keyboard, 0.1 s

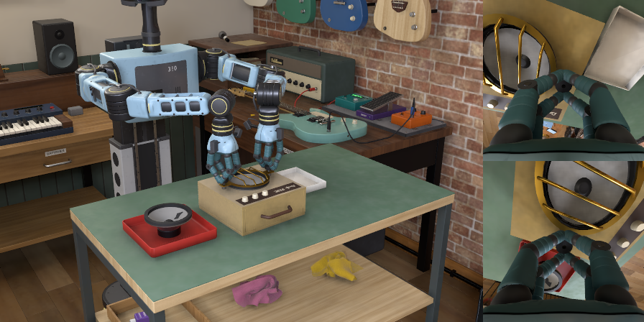R -60 644 1564, 0 100 0, 84 0 -54, 0, tips 19 -3 130, 19 7 131, -19 5 130, -19 -2 130. L 75 644 1660, 0 100 0, 62 0 78, 0, tips 19 4 130, 19 -4 130, -19 -3 130, -19 3 130. Base. Camera 770, 0 36 93, 100 1 0

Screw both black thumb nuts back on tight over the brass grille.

R> e10 L> a1 r1 w1 e10
